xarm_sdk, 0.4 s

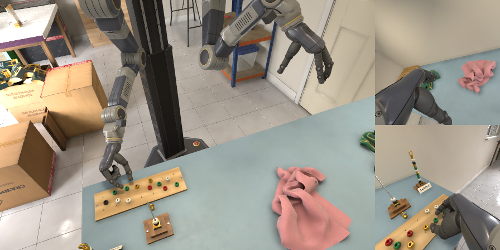R 376 -372 845, 65 20 -73, 30 -95 0, 12, tips 15 28 124, 15 66 126, 6 43 74, -10 40 66, -21 39 60. L 536 201 1121, 8 -4 -100, -94 -34 -6, 96, tips 15 12 123, 21 -106 124, 4 -106 125, -13 -107 122, -28 -104 102. Base. Camera 863 -360 1485, -64 33 -69, 52 85 -8
right.set_servo_cartesian([376.4, -372.2, 844.8, 179.7, -42.8, 17.5])
right.set_gripper_position(106)
right.move_thumb(14.9, 27.7, 124.3)
right.move_index(15.3, 65.8, 125.6)
right.move_middle(6.5, 43.4, 74.0)
right.move_ring(-10.1, 40.5, 66.3)
right.move_little(-21.3, 38.9, 59.5)
left.set_servo_cartesian([536.1, 200.6, 1121.4, -176.3, -3.8, -70.4])
left.set_gripper_position(850)
left.move_thumb(15.0, 12.0, 123.1)
left.move_index(21.1, -105.6, 124.2)
left.move_middle(4.0, -106.2, 125.3)
left.move_ring(-12.6, -106.9, 121.5)
left.move_little(-28.2, -104.4, 102.2)
base.move(0.0, 0.0, 0.0)

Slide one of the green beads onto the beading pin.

right.set_servo_cartesian([382.6, -379.0, 824.8, 179.7, -42.8, 17.6])
right.set_gripper_position(35)
right.move_thumb(15.0, 33.4, 123.9)
right.move_index(15.4, 58.9, 125.1)
right.move_middle(6.5, 43.4, 74.7)
right.move_ring(-10.1, 39.5, 66.3)
right.move_little(-21.3, 39.0, 60.0)
left.set_servo_cartesian([536.4, 200.1, 1121.2, -176.2, -3.8, -70.4])
